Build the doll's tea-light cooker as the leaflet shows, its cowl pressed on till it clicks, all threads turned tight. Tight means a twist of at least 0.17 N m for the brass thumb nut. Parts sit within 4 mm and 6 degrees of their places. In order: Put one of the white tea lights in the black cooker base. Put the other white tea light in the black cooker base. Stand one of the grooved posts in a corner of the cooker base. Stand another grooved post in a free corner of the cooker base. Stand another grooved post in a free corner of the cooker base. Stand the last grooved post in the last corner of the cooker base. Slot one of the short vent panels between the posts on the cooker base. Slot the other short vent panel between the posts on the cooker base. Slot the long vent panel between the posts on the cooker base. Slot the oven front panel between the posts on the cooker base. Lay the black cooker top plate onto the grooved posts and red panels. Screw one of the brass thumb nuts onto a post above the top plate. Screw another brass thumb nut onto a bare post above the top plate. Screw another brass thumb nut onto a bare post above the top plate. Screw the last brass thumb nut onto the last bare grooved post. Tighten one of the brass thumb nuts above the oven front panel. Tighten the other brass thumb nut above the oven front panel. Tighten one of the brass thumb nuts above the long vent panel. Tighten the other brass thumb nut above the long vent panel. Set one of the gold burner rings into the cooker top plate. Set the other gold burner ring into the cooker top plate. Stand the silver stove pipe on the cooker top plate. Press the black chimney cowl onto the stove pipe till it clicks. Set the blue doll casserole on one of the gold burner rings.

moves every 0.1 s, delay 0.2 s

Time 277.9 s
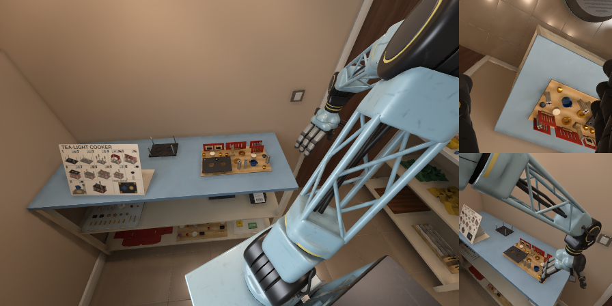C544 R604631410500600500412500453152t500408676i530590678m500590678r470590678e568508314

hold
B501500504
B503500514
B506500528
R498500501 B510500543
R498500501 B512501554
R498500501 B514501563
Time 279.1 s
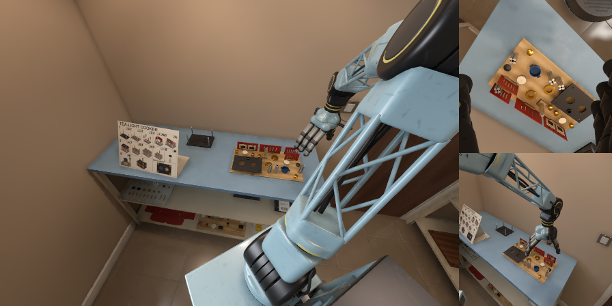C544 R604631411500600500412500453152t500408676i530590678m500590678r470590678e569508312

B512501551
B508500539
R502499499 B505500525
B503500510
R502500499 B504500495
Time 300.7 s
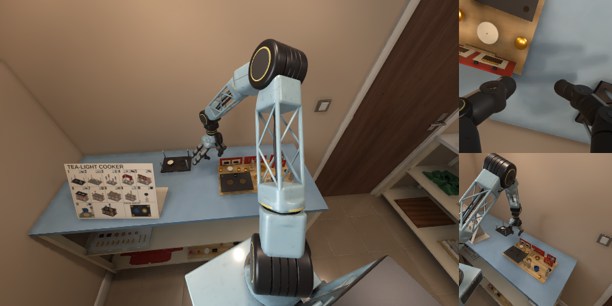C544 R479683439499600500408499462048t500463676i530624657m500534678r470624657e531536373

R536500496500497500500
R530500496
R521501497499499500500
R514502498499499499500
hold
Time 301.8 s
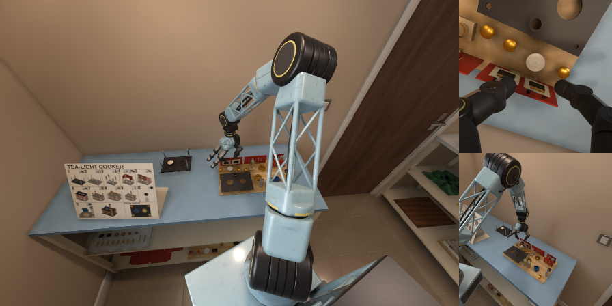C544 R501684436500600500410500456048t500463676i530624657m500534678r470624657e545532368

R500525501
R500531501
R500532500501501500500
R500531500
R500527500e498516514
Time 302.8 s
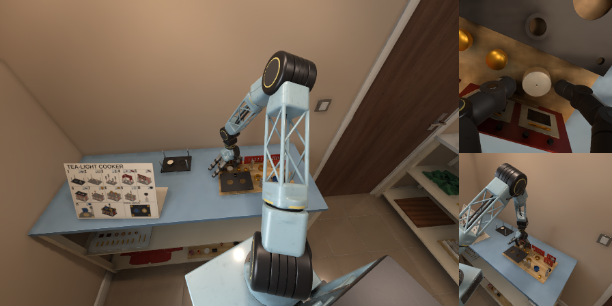C544 R501707437500600500410500457048t500463676i530624657m500534678r470624657e542544380

hold
Rt500501500m500499500
R500500500t500505500m500495500
Rt500508500m500492500
Rt500501500m500499500
Rt500503500i500499501m500495499r500499501
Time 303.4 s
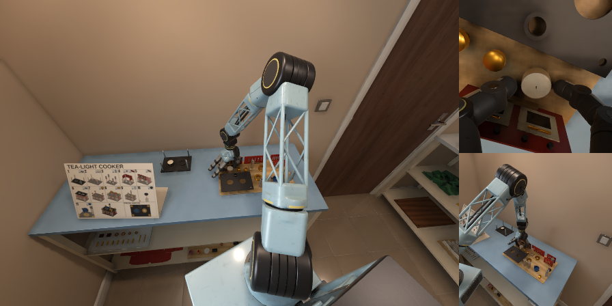C544 R501707437500600500410500457043t500466676i530624657m500531678r470624657e541545381

Rt500506499i500495504m500490498r500495504
Rt500508498i500491508m500488497r500491508
hold
Rt500508498i500492506m500490497r500492506
Ri500492506r500492506
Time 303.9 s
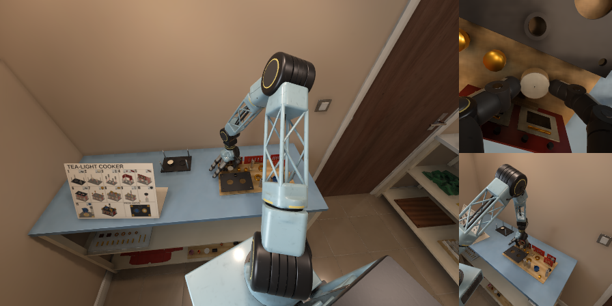C544 R501707437500600500410500457033t500470675i530618663m500526677r470618663e541545381

R500499500i500492505r500492505
R500492500i500493504r500493505
R500483500
R499472499i500494504r500496502
R497464500i500493504r500501499
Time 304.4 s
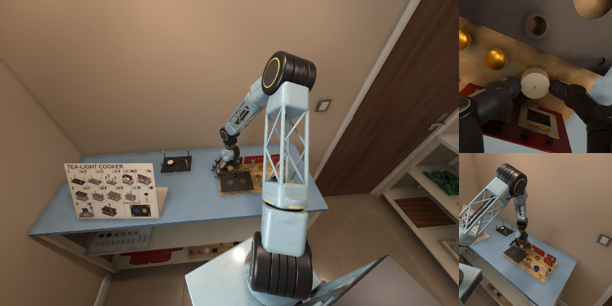C544 R501706437500600500410500457033t500470675i530607670m500526677r470608670e542544380

R489459502500496500500i500494503r500501499
R476459504499491500500i500498501r500497501
R463468507499486500500i500498501
R453479509500484500500i500498501r500495502
R449489509500482500500r500495503
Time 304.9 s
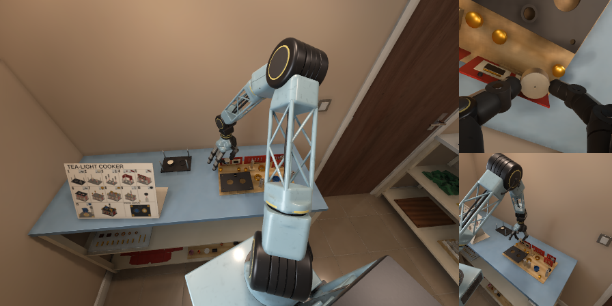C544 R496688438500600500413500451033t500470675i530599675m500526677r470605672e542535372

R449494508500481500500r500494503
R451498508500481500500
R452500509500481500500
R452500509500481500500
R453500508500481500500
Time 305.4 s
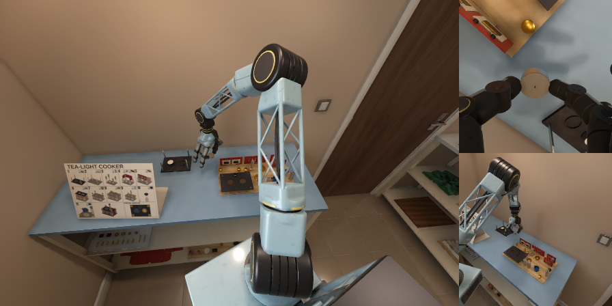C544 R471682442500600500432500426033t500470675i530598675m500526677r470596676e534540377

R453500508500481501500
R451500508501481501500
R450502509501481500500
R448505508501482500500e473528516
R450512509500483501500e472532517
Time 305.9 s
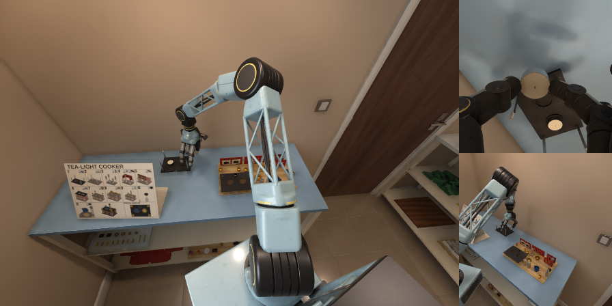C544 R443682447500600500465500406033t500470675i530598676m500526677r470596676e522550385

R456520508500485501500e472532515
R468528506501489501500e476530513
R481533503501494500500e484526510
R494532502501497500500
R499527500
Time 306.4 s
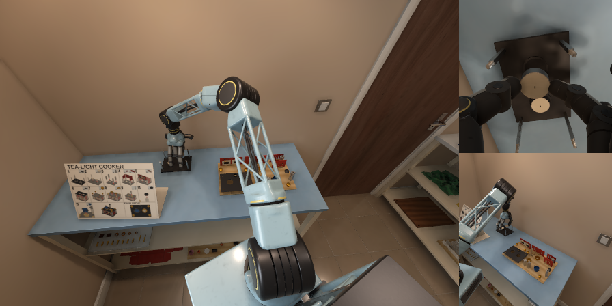C544 R422692450500600500490500400033t500470675i530598676m500526677r470596676e508566393

R500520499
R501513500
R501507501
hold
hold
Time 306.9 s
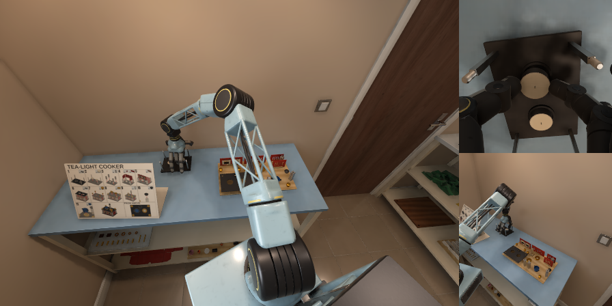C544 R421703451500600500492500400033t500470675i530598676m500526677r470596676e504574396

hold
R500500500
R499502499
R498504498499500499500
hold
R499501500
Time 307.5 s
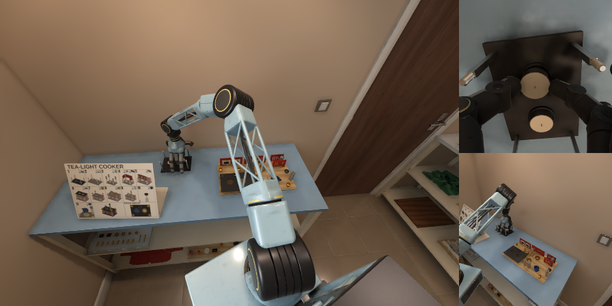C544 R421704451500600500492500400033t500470675i530598676m500526677r470596676e504574396

R500501500
R500503499
R499505499
R499504500
R500503500
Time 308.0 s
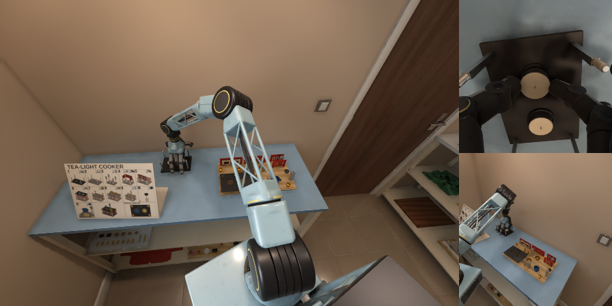C544 R420705450501600500492500400033t500470675i530598676m500526677r470596676e503576396

R500502500
R500502499
R500502500
hold
R500500500
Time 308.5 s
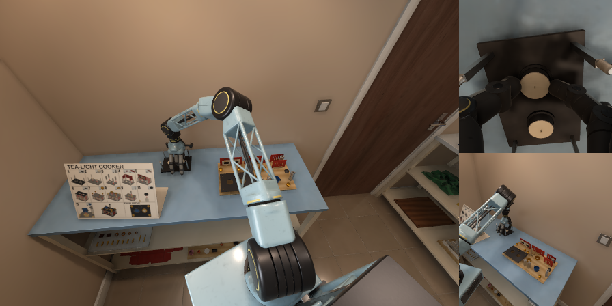C544 R420707450501600500492500400033t500470675i530598676m500526677r470596676e502577397

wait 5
Rt500506499i500499500r500499500
Rt500503499m500496499
Rt500499500i500501500m500501500r500501500
R501499500i500501500r500501500
R501495500t500499500
R500490500t500499500m500501500
R500482499t500498500m500502500
R500476500t500494500i500505497m500506500r500505497
R500469500t500495500i500514491r500516491
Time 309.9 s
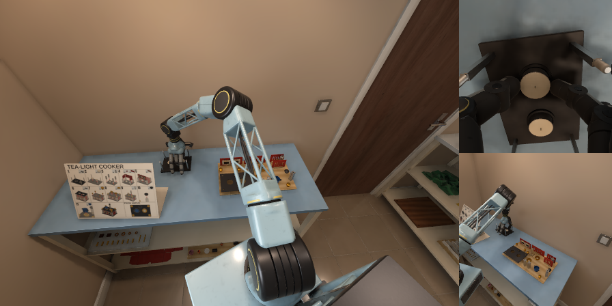C544 R420705450501600500492500400036t500469675i530598676m500528678r470596676e503576396

R500467500i500516490r500518489
R500469500i500516489r500518488
R500473500i500513490r500514489
R500479500i500510492r500510492
R500484500r500506495
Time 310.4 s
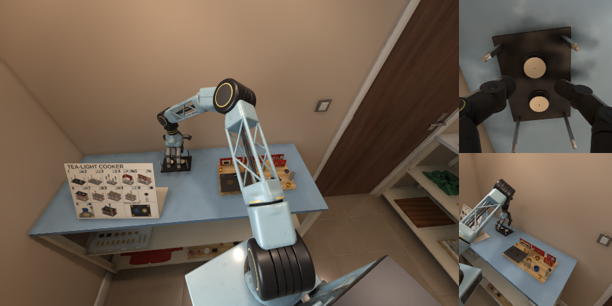C544 R420690450501600500492500400047t500463676i530614666m500534678r470614666e505567393

R500492500i500504497
hold
Rr500501499
hold
R501499500t500501500m500499500
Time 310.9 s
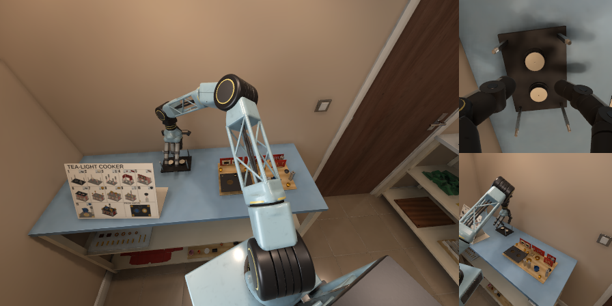C544 R420683450501600500492500400048t500463676i530625657m500534678r470624658e506564391

R506494499500501500500t500504500m500496500
R513490497500502500500
R525491495500503500500t500504500m500496500
R537496493499504500500t500504500m500496500
R549499492499505500500t500504500m500496500e537480493
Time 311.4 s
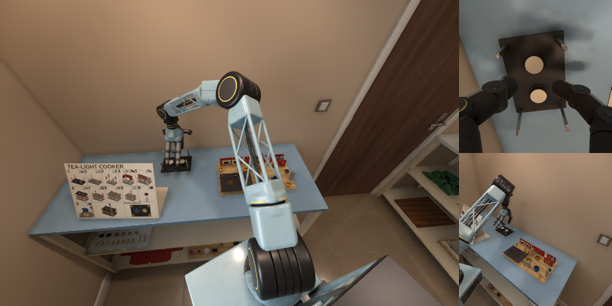C544 R423681450501600500490500400042t500466676i530625657m500531678r470624657e508561390

R558500490500507500500t500504500m500496500e542478490
R563500488500508500500t500502500i500499501r500499501e543476487
R565499487499509500500i500499500m500500501r500501500e541475484
R566499488499509500500m500499500
R567500488499510500500t500504499i500499501m500495498r500497502
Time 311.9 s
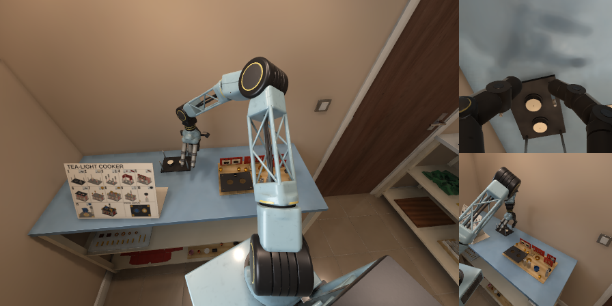C544 R451680444501600500479500402032t500471675i530625657m500526678r470624657e526550385

R567500487499510500500t500499500i500504497m500499500r500499501
R566500487499510500500t500502499i500504497m500496499r500499501
R566500488499511500500t500505499i500499501m500493498r500494505
R566500488499511500500t500499501i500502498m500501501r500501499
R566500488499511500500t500499501m500505502
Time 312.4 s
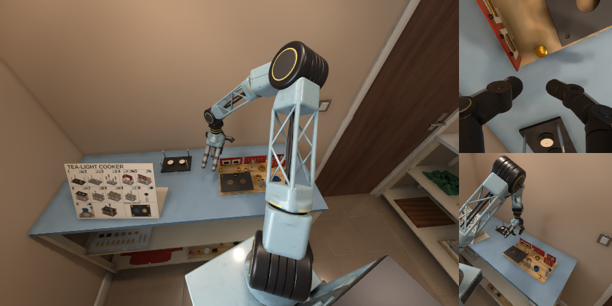C544 R486680438500600499462499408027t500472675i530623659m500523677r470624658e546538374

R566500488499511500500
R566500487499511500500i500503497
R566500487499511500500m500501500
R566499488500511500500e529493477
R565500488500511500500e529494477
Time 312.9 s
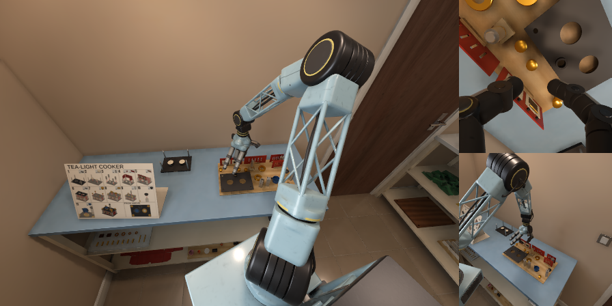C544 R520681431499600498444498417030t500473676i530622659m500525678r470624657e562531362

R566500487499510500500e527496478
R566500487499510499500e525496478
R566500488500510499500
R564500488500509500500
R560500488500508500500
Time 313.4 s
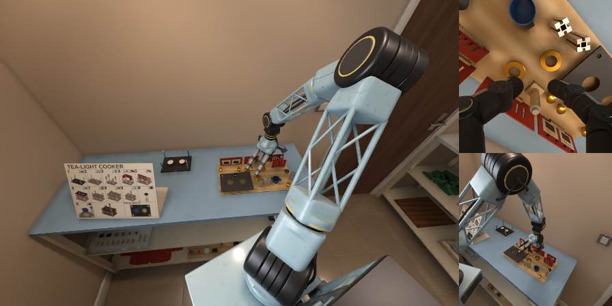C544 R555680425498600498429498429030t500473676i530622659m500526678r470625657e577527350

R556500489500507500500
R549500491500506500500
R543500492499505500500
R534502493499504499500
R527504495500503499500
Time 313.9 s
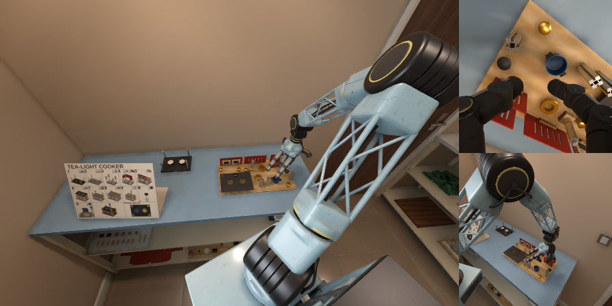C544 R584680420497600499421497439030t500473676i530622659m500526678r470625657e589528340

R517507497
R510509498500501500500
R503507499
hold
hold
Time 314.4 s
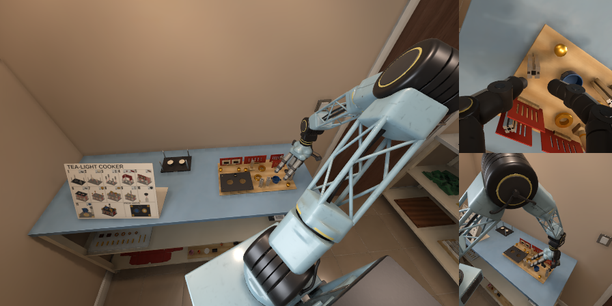C544 R594683418497600499418497442030t500473676i530622659m500526678r470625657e594530338

hold
R500506501
R500513501
R500519501
R500521501500499499500
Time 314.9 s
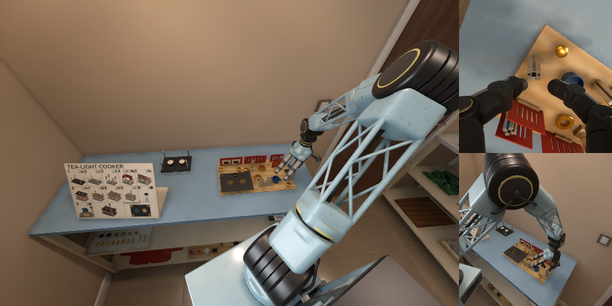C544 R594685418497600498418497443030t500473676i530622659m500526678r470625657e594531339

R500521500
R500518500
R501513499
R500509500
hold
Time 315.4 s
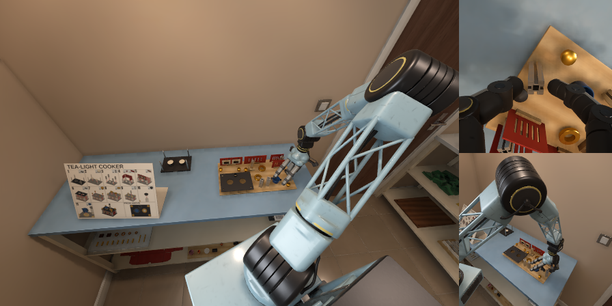C544 R595695418498600498419497442030t500473676i530622659m500526678r470625657e596536345

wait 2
R500500499
Rt500501500i500503497m500498500
Rt500505500m500494500
Rt500508500m500491500
Rt500504500i500503497m500495500
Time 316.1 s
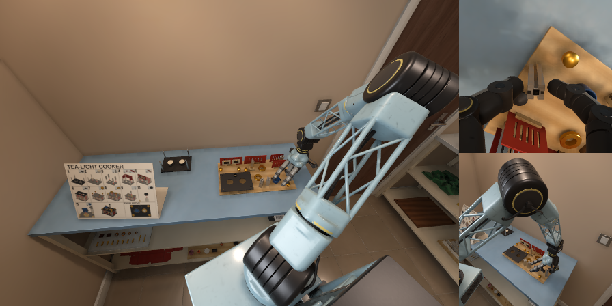C544 R594697418498600498419497442029t500473676i530622659m500525678r470625657e597537346

Rt500504500m500494500
Rt500501500m500496499
Rt500505498i500501499m500490496r500496504
Rt500510496i500497502m500484493r500493506
Rt500511496i500494505m500483493r500493506
